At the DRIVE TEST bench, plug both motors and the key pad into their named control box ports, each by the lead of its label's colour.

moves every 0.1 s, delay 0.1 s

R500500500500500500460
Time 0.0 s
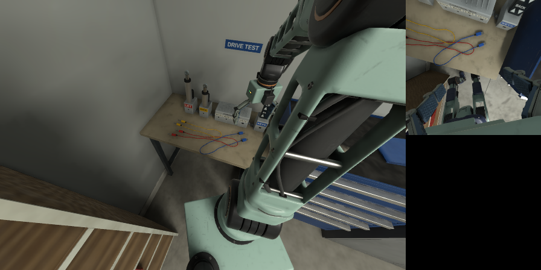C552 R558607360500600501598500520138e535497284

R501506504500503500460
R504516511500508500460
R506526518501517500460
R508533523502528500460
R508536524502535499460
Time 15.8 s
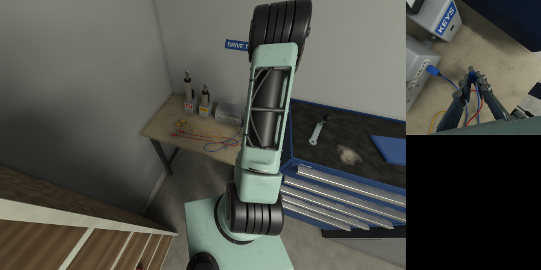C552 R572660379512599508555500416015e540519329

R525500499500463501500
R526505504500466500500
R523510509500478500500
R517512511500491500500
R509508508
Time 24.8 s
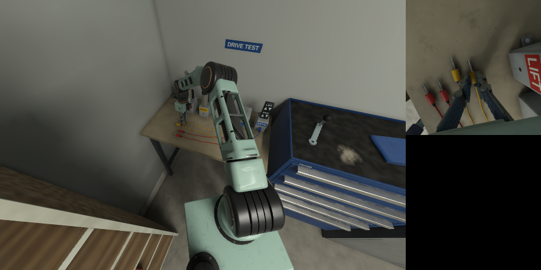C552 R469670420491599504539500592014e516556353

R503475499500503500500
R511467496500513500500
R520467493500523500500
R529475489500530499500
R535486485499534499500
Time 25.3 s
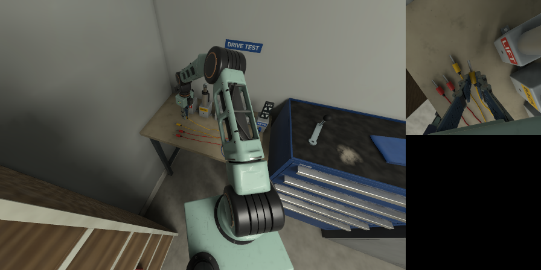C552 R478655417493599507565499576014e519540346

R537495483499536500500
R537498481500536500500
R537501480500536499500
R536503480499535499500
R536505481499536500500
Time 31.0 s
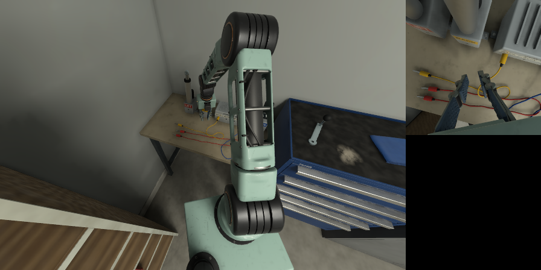C552 R505652409496599516597499525028e526524335

R457505502503463503500
R456505503503463503500
R456504503502464504500
R456504504502466504500
R460504503502473504500
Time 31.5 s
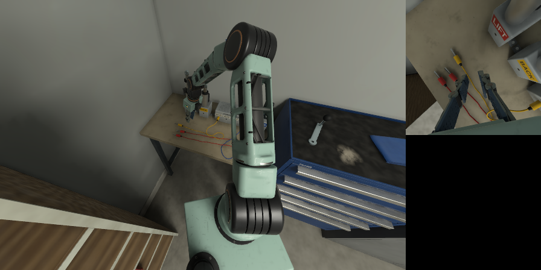C552 R480654410480597514558500582028e531532342

R466503502501483502500
R478502501501492501500
R490501501
R499500501500500501500
R501500500
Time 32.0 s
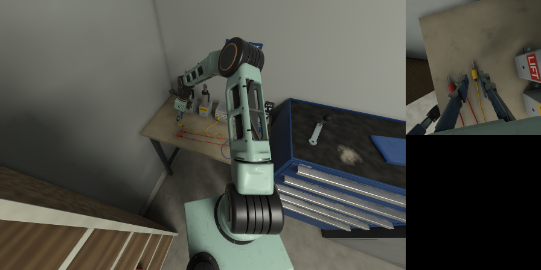C552 R465656411474596509532500595028e528540347

hold
R499505500500501500500
R499514501500503500500
R499523501500504500500
R499527500500504500500
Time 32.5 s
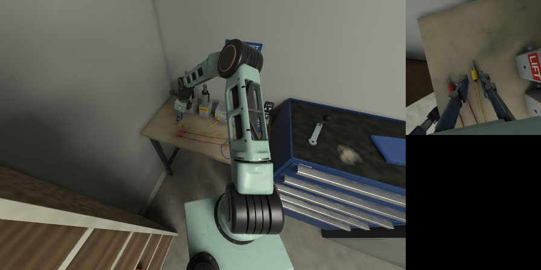C552 R465658411474596509534500594028e528541348

R499525500500503500500
R500518500
R501511499
hold
R500502500500500500472
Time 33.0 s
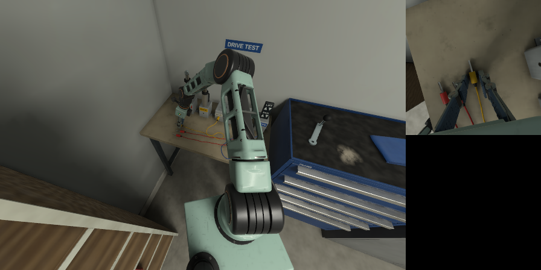C552 R465670411474596510538500593028e526547351

R500502500
hold
hold
hold
hold
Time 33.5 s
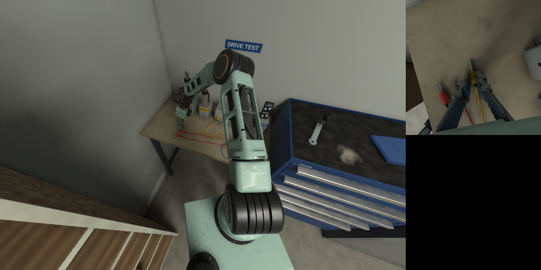C552 R465670411474596511538500593015e525547351

hold
hold
R501488498500502500500
R504476498500506500500e505481491
R508473498500519500500
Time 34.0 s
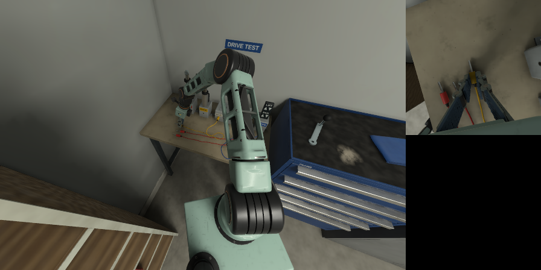C552 R465668411474596511539500592014e526545349

R512480496500532500500
R514485495500538499500
R516489494500538499500
R518494494500538499500
R519497494500539499500
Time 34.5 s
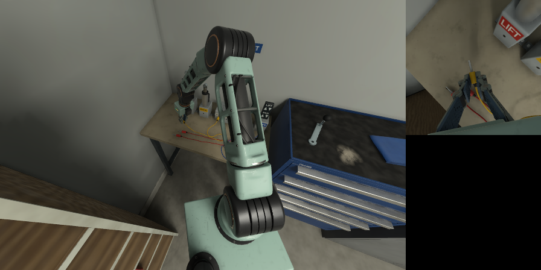C552 R472658409484596523582500558014e517530339

R520498494500539499500
R521500495500539499500
R521502498501539499500
R521506501501536499500
R521509505500524500500
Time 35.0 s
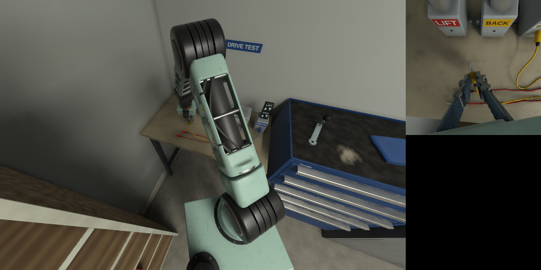C552 R483658406503596528599500488014e499526329

R520512507500511500500
R513508506
hold
hold
hold
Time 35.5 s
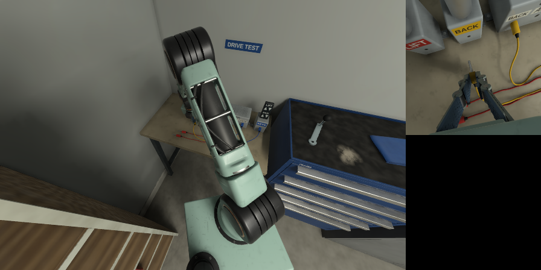C552 R491662408510596526594500465014e497530331

R508500509
R515501517
R517502519
R514501517500500500500
R510500515
